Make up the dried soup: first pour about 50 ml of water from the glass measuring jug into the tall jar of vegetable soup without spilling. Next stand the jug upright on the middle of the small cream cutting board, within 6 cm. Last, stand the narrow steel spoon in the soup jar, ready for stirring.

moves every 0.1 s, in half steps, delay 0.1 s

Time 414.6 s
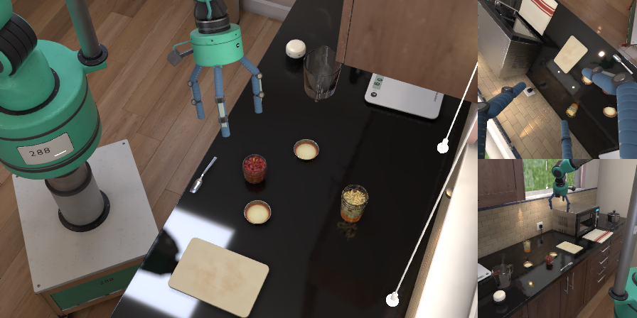C556 R485759449511587452416534542128e363654527

hold
R505504509504496500500
R512512523509490500500
R524522542515482499500
R534530557522472495500
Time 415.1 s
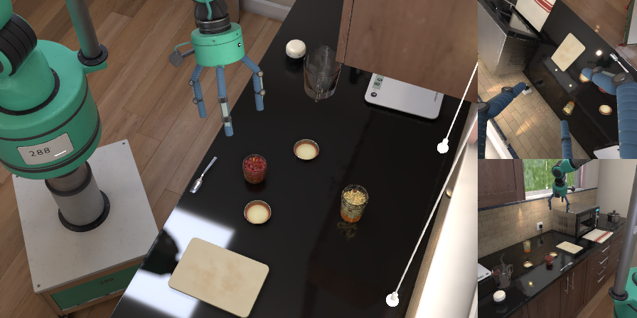C556 R486761452513589456414532540128e363654527

R544540576526464493500
R551548591529458492500
R558552603525456492500
R560552604519456493500
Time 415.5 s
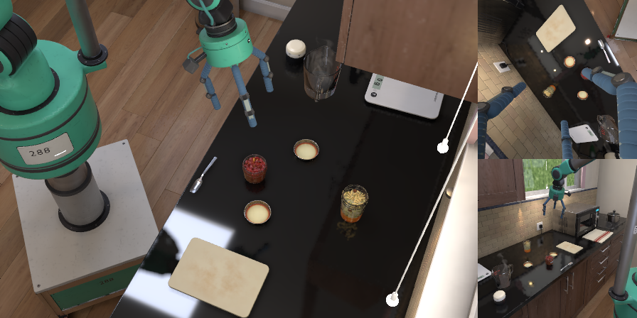C556 R496769468525594477407530522128e364655527

R559554605511458494500
R560556604504462495500
R557556601501464497500
R557552601497464499500
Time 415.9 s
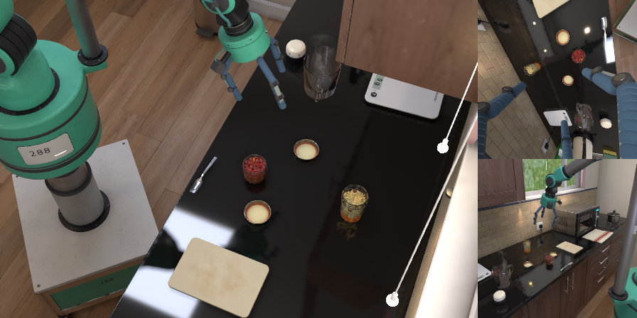C556 R508780489532594489405532497128e371657527

R558554603496464500500
R560554602495464498500
R557554601496464497500
R557554601496464497500
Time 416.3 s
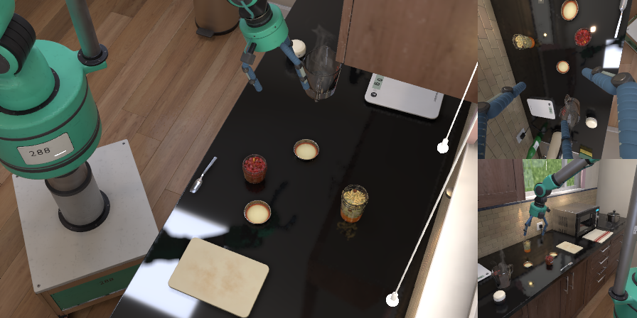C556 R520791510533594494409530472128e382661530

R560554602496466500500
R556554604495466503500
R557554601494466505500
R554556600495466512500
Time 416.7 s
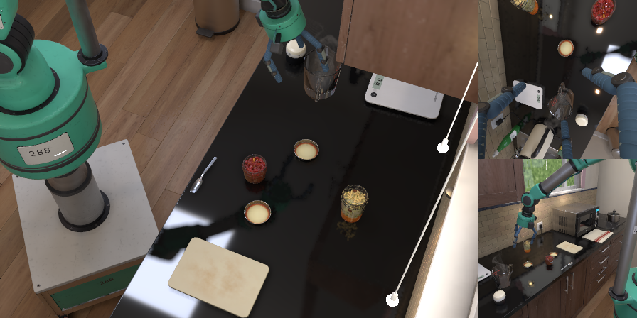C556 R531803531532595498418527450128e395667535

R554556600496466518500
R553556599497466524500
R547556586499470525500
R536558569500476522500
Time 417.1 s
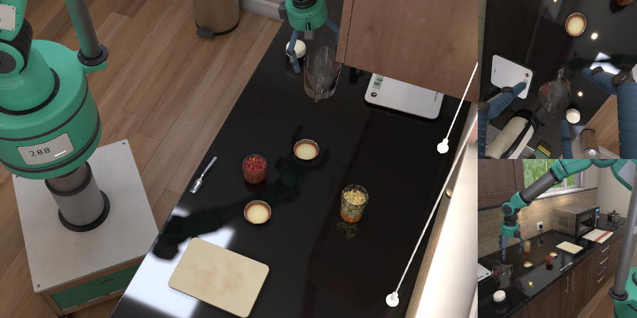C556 R542814551518598500429513431128e414678542

R526554550502482517500
R517544534503488510500
R512528519503494505500
hold
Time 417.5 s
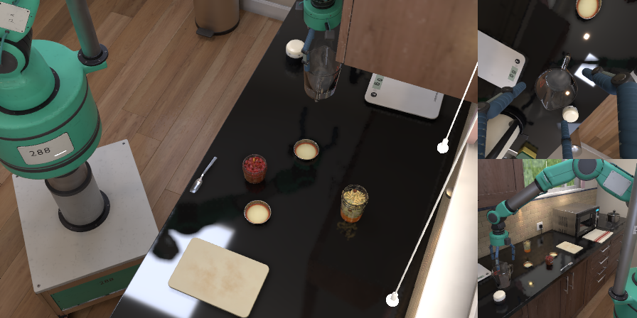C556 R547825560506600502437505423128e429690547

R501502502
hold
hold
hold
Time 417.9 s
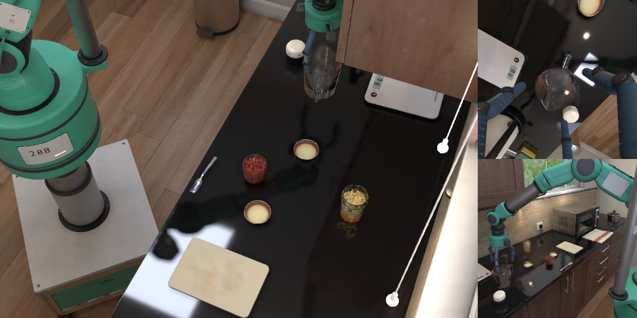C556 R548825561506600502437506423128e431691548

hold
R499498498
hold
hold
hold
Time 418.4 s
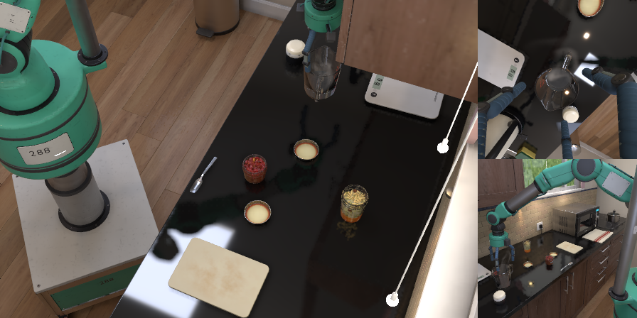C556 R547825561506600502437506423128e431691547

R500510504
R499524507
R499542507
R500550504
R502548504
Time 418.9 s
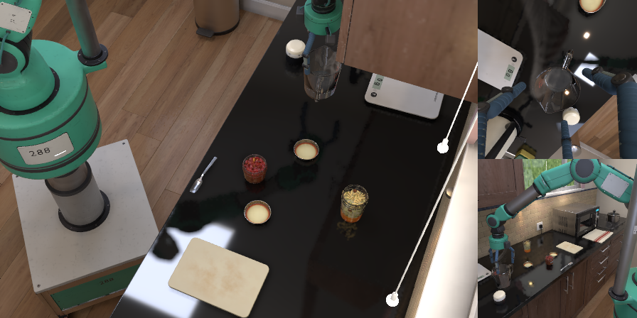C556 R547830562506600502437506423128e432693548

R504542503
R501532502
R500522500
R500510500
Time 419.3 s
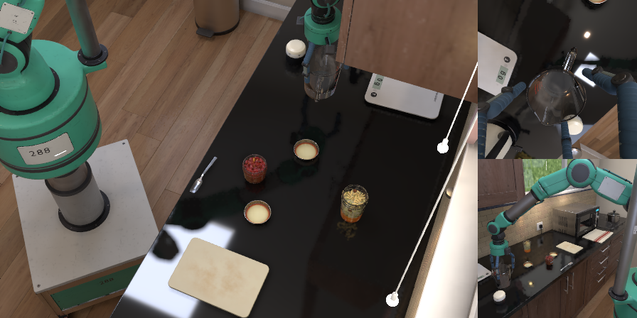C556 R548839562506600502437505423128e436697549

hold
hold
R500498500502500499460
R500498500500500500460
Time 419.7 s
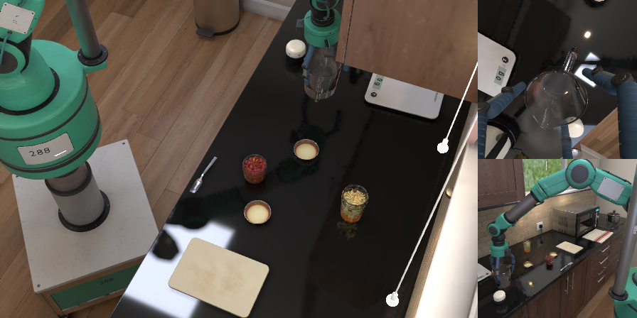C556 R548840562506600502437506423128e436698549

R500498500500502500460
hold
R499500498500500500500
R499500498500498500460
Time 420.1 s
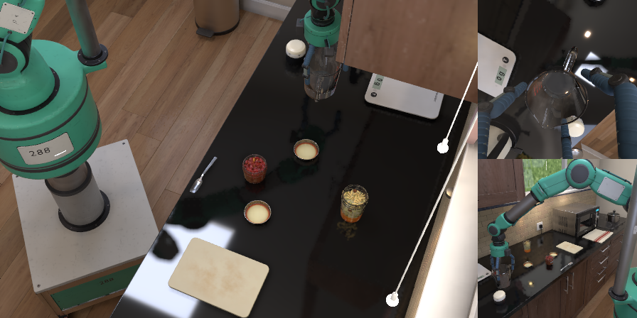C556 R548840562506600503436506423115e436698549

R497502499500500500490
R497502499501500502490
R498500501501500502490
R498492501
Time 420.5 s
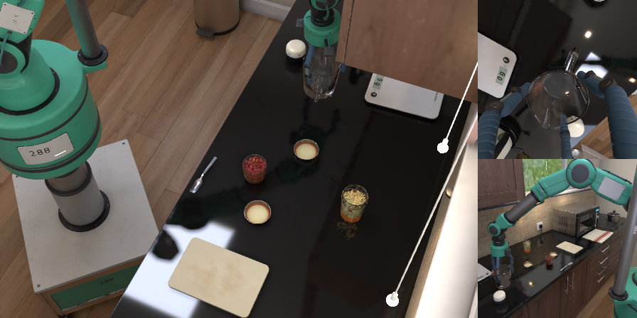C556 R548840562507600502437506423108e436698549

R498480501
R500462500
R502448499
R502448499
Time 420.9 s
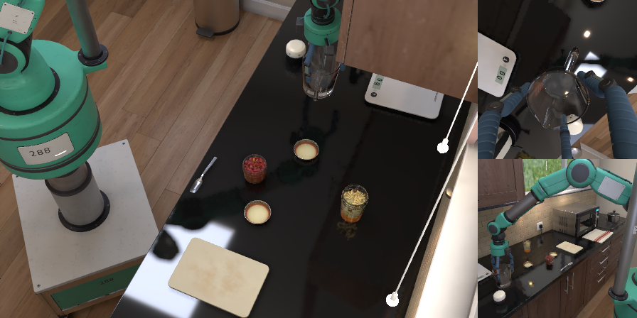C556 R548838562506600503437506423108e435697548

R500462500
R500478500
hold
hold
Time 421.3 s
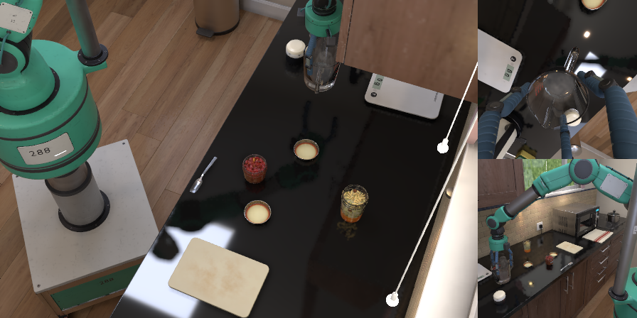C556 R548831562506600503437506423108e433694548

hold
R496494497498506501500
R492494493496514502500
R486494489496522502500
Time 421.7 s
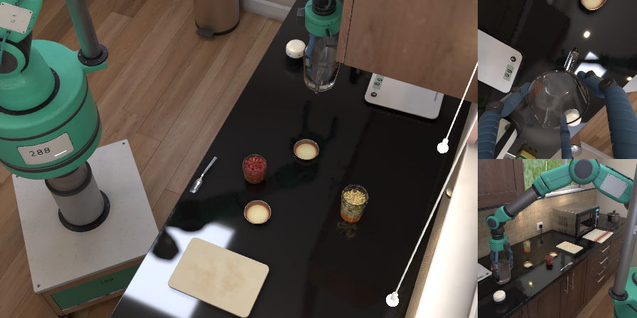C556 R548831562506600502435506424108e433694548

R482492487495528503500
R478492484494536505500
R475492482492542506500
R471494479490546507500
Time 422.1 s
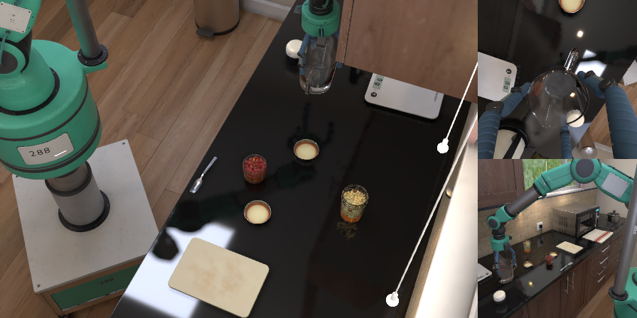C556 R544830559504600498421502438108e432692548

R471492479490546507500
R472494481490544507500
R471494479489544510500
R469494480490546512500
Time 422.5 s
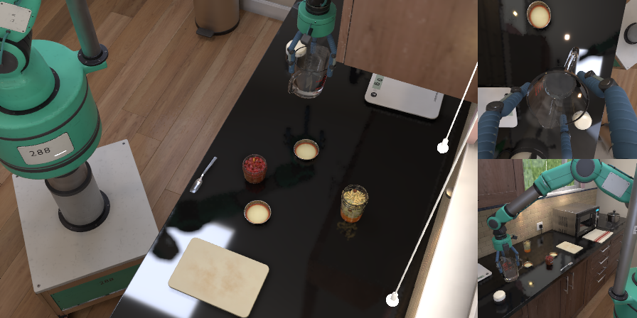C556 R539830555497600491406494467108e431692549

R472494481491546514500
R473494478491544514500
R474492480494544514500
R474496480494544514500
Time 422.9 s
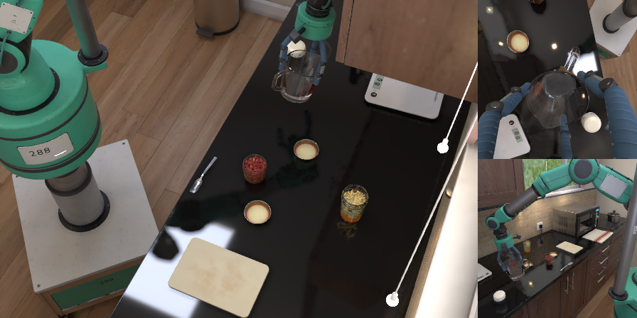C556 R533829551485598488401485501108e434694548

R474496480495544516500
R476494479495544516500
R477496478498544517500
R482498478500544518500
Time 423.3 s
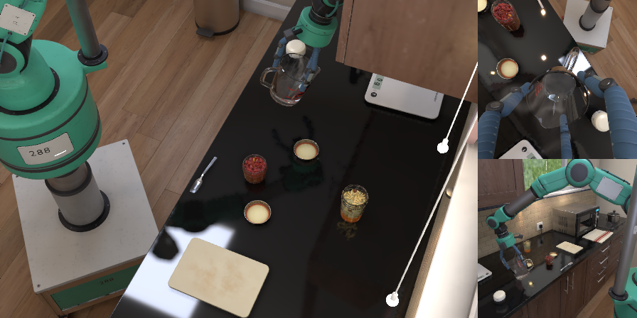C556 R527829547471595491409475533108e437697545

R484498477500544518500
R486500473502544517500
R486500473504544516500
R492500472506544515500
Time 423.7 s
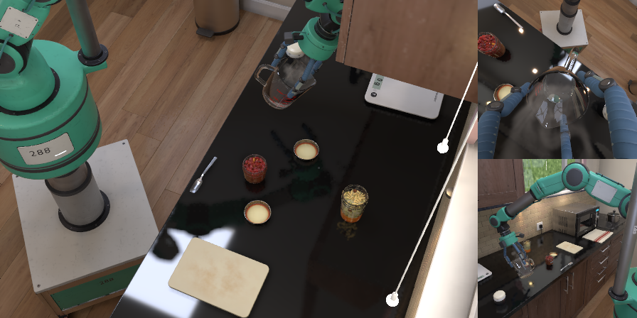C556 R524830542458591503428465559108e442702538

R498500470506544515500
R500502466506544515500
R505500461506546512500
R512500458508546512500
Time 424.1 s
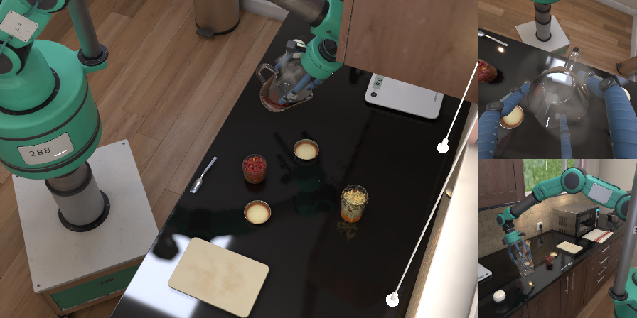C556 R523831536453586521454456577108e445706529

R517498455508546512500
R524498451509544509500
R529498447508546507500
R537492440507546505500
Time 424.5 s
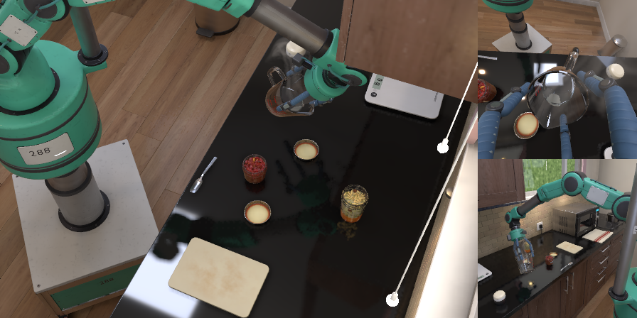C556 R527832527458581541486449585108e447711517

R543490435507546505500
R550488431506546503500
R554484427505546502500
R562482423504546500500
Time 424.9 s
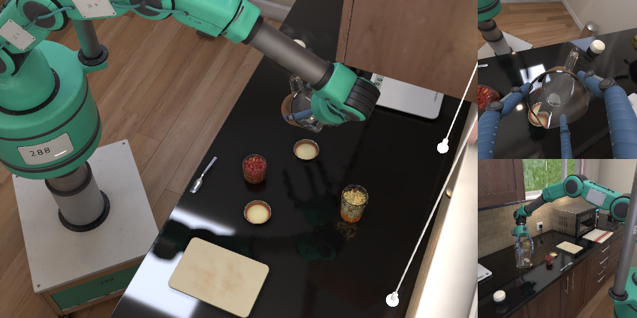C556 R536830514472577557516445582108e447715505

R567480420504546500500
R568478418504544498500
R568476418502542499500
R570472419502542499500
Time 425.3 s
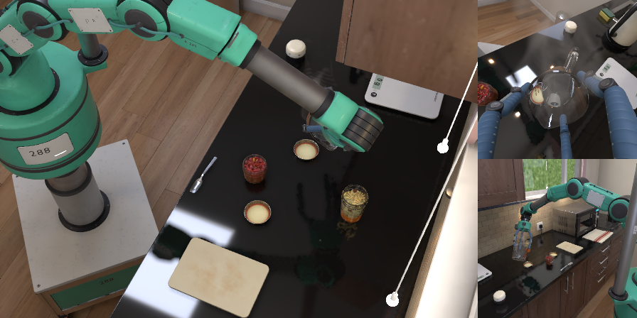C556 R549827498491576565542444571108e446719493

R570474421502540499500
R560474428501534497500
R551478442501528497500
R539482457501522497500
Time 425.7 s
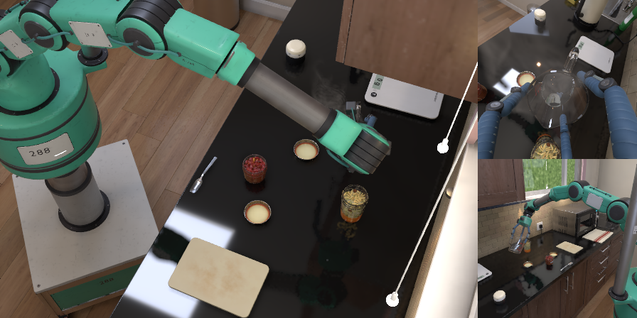C556 R562823482509576565560444557108e446724485

R526486468501514497500
R514488484501508497500
hold
hold
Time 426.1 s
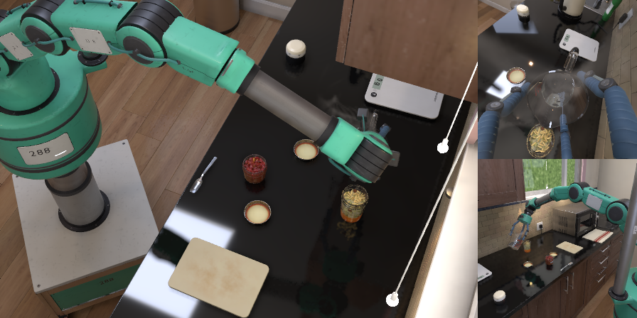C556 R568821475517576563566443549108e446726483

hold
hold
hold
hold
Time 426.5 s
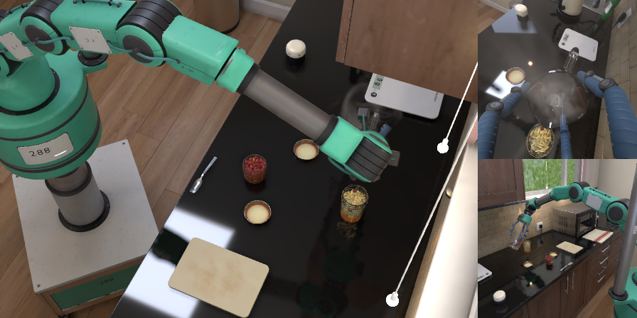C556 R569821475518576563566444549108e446726483

hold
R499496498504500498500
hold
hold
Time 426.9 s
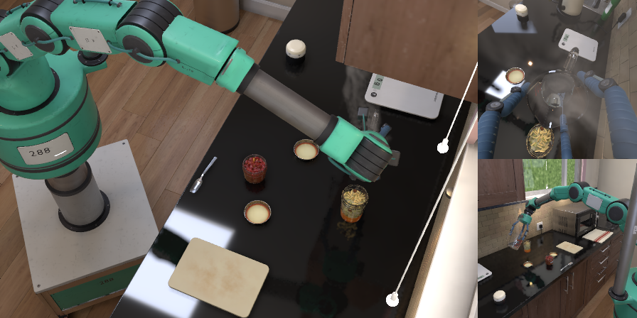C556 R569821475518576563566443549108e446726483

hold
R498494501
hold
hold
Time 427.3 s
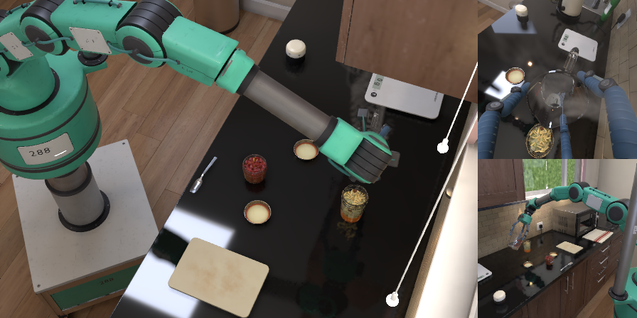C556 R569821475518575563566443549108e446726483

hold
hold
hold
hold
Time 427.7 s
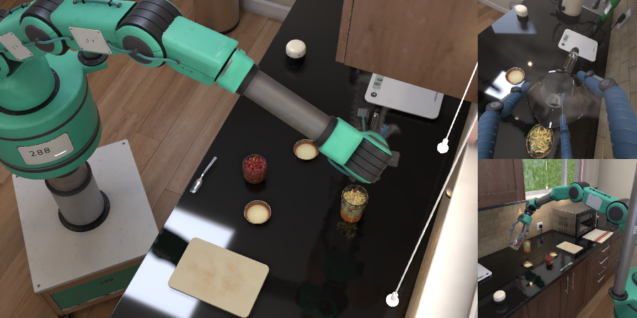C556 R569821475518575563566443549108e446726483

hold
hold
hold
hold
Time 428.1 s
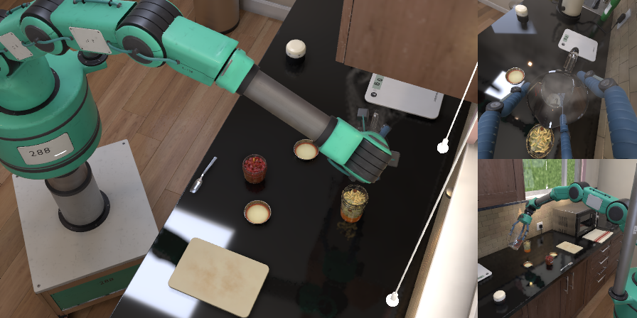C556 R569821475518575563566443549108e446726483

R498496492510500497500
R496498484517500494500
R492504472521500493500
R489502470523500493500
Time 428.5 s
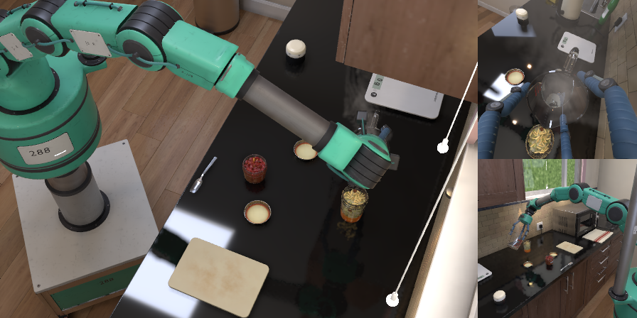C556 R568821474519572567565439546108e446728480

R490500472522500491500
R489500474522500491500
R490498480519500493500
R495498487517500494500
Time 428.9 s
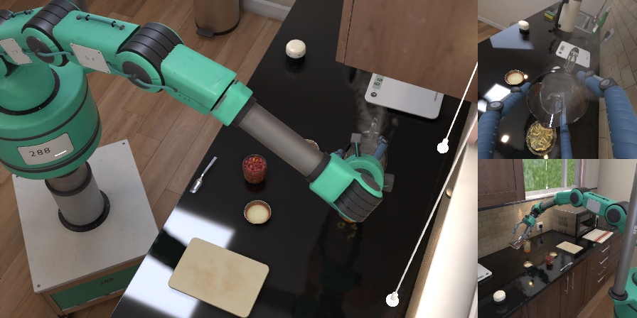C556 R566823468523558578561429535108e446737471

R498494492513500495500
R497496495512500496500
hold
R497494499505500497500
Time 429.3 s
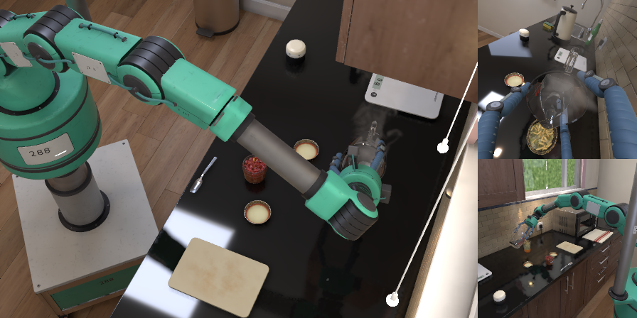C556 R566823466524552582559425530108e446741469

hold
R497496499506500499500
hold
hold
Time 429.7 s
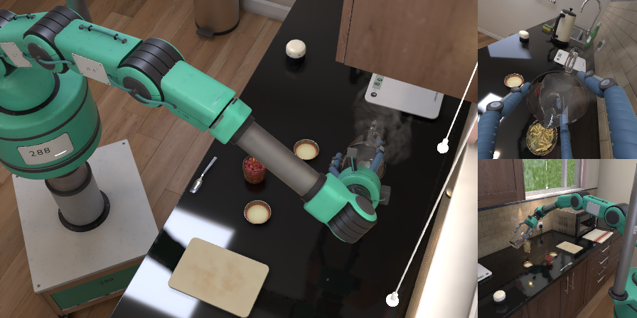C556 R566822466525550583558424528108e446741469

R499494498504500498500
R499494498505500497500
hold
R499496498505500497500
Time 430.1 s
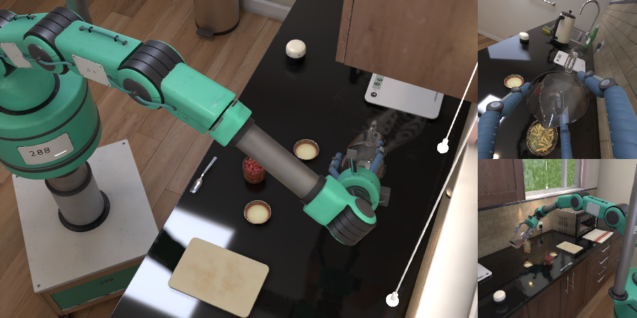C556 R566822466525548584558423527108e446742468

hold
hold
R497494499504500500500
R497494499506500499500
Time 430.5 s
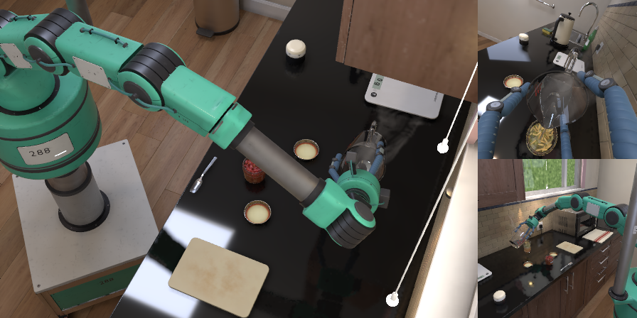C556 R566822466525547585558422526108e446743468

hold
R497496499505500497500
hold
hold
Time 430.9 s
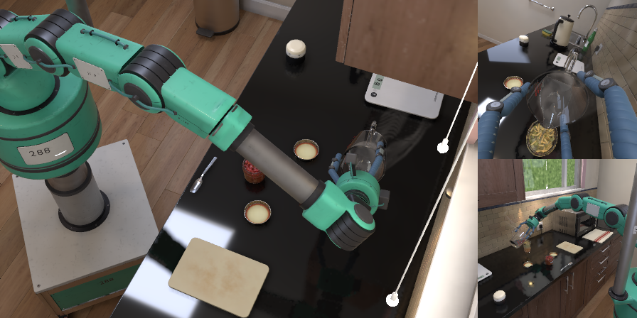C556 R565822465525545586557421524108e446744467

R501496502498500501500
R503496505490500503500
R503498510480500506500
R502498512473500509500
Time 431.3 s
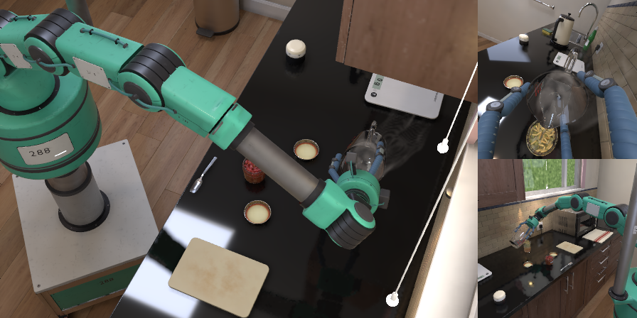C556 R566823466525548584558423527108e446743468

R503500514468500512500
R505494513470500511500
R506488515477500507500
R503486514484500504500
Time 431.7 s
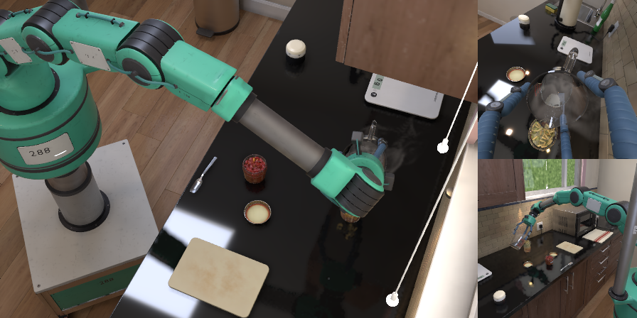C556 R567823468520568571564436543108e446732475

R500488509
R500490504500500500500
hold
R500496500
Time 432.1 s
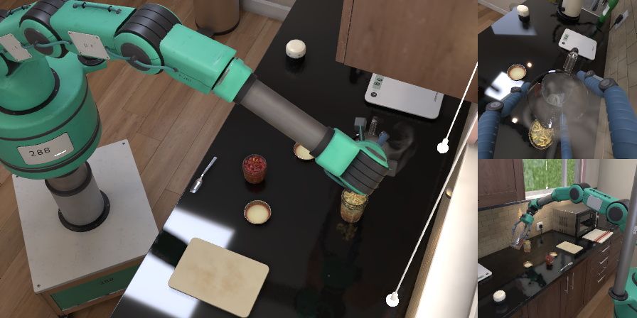C556 R567822470519574565565441548108e446728479

hold
hold
hold
hold
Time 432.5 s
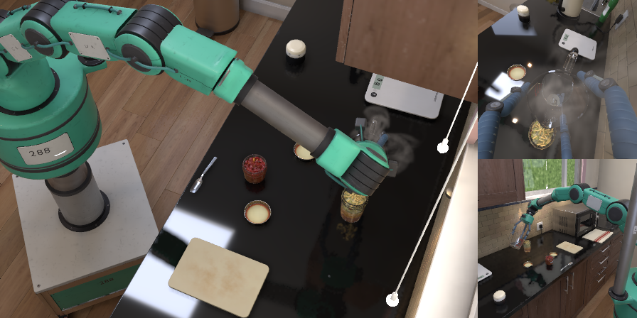C556 R567822470519573565565441548108e446728479

hold
hold
hold
hold
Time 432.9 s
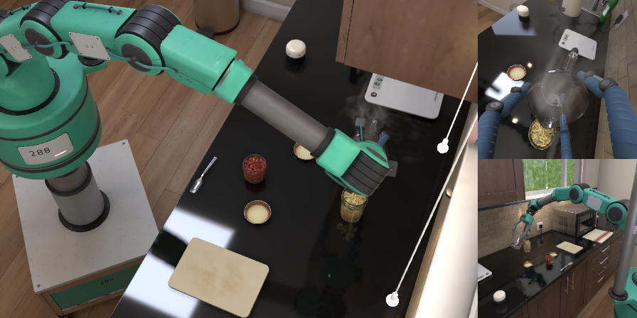C556 R567822470519573565565441548108e446728479

hold
R497496495513500495500
R495496491523500493500
R494500485527500491500
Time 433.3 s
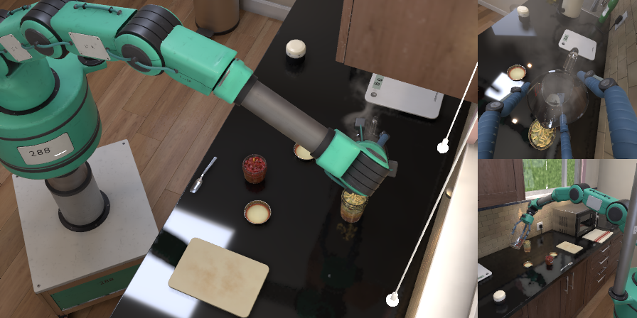C556 R567821471519572567565439546108e446729478

R494498485523500493500
R494498488520500492500
R495498487520500492500
R494498489521500493500
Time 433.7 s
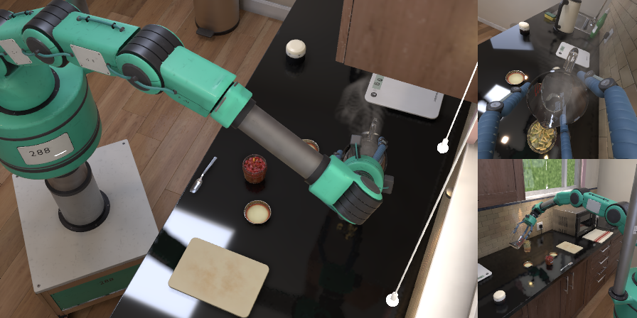C556 R566822468523559578561429536108e446736472

R494496489520500494500
R496498493515500494500
R498494496511500494500
R499496498507502496500
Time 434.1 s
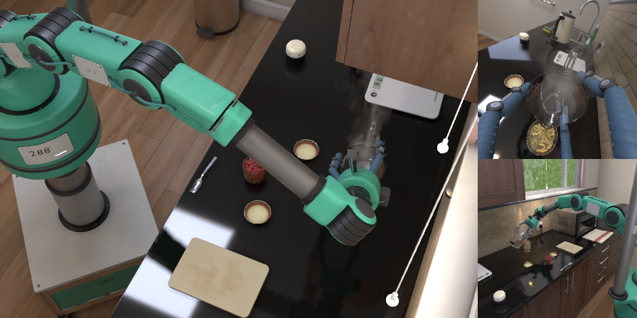C556 R566822466525548584558423527108e446743468

R497496499506502499500
R496494497506500499500
hold
R499496498507500496500
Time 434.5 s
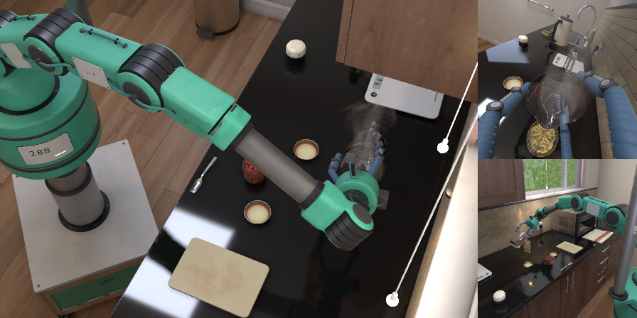C556 R565822465526545586557422524108e446744467

R499494498507500496500
hold
R499496498504500500500
R499496503500500500500
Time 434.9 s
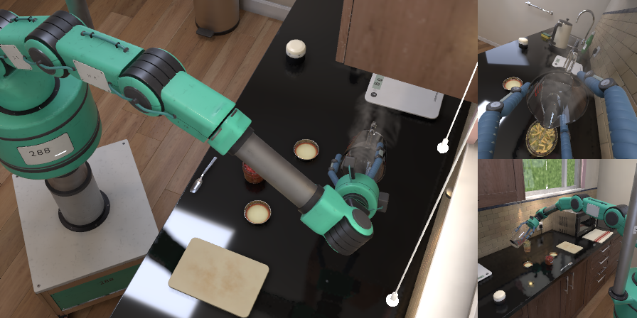C556 R565822465526542587556420522108e446746466

R500498504492500502500
R501498511480500506500
R503498514473500509500
R505496513470500511500
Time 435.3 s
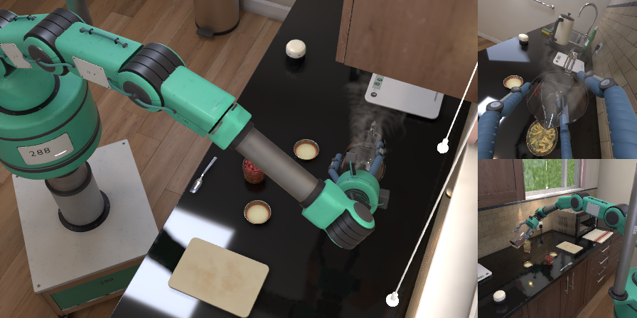C556 R566823466525549584558423527108e446742468

R504496516470500511500
R504490516473500509500
R504484516479500507500
R504488512
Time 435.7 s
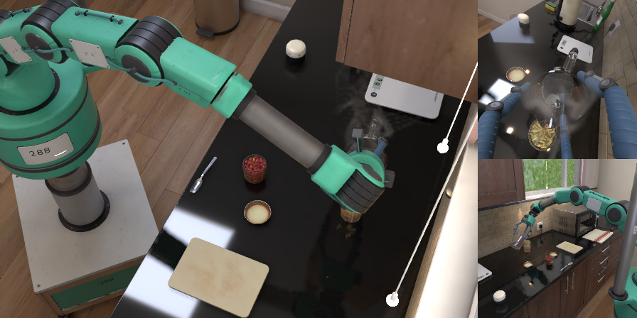C556 R567823469520568570564437543108e446731476

R502494504498500501500
R499496498
hold
hold
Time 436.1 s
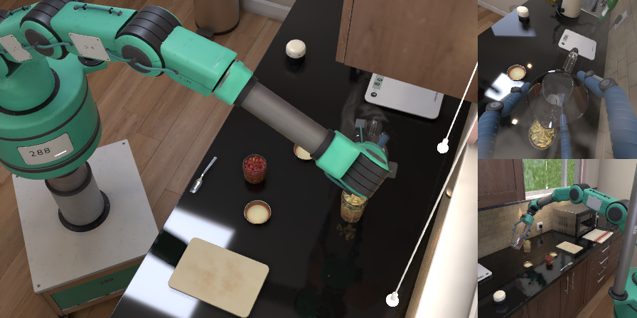C556 R567822470519573566566441547108e446729479

hold
R500496500
hold
hold
